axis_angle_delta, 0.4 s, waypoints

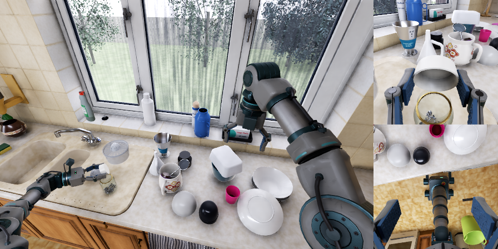R 522 25 465, 0 0 -100, 0 -100 0, 96. L 445 631 155, 73 -66 -15, -67 -74 0, 58. Base. Camera 75 41 832, 76 30 -58, 37 -93 0

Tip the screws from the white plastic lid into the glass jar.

right position: 0.0 0.0 0.0
left position: 0.6 -0.5 0.6; rotation: 0.63 0.55 -0.55 23.7; gripper: 4.8
base: 0.0 0.0 0.0
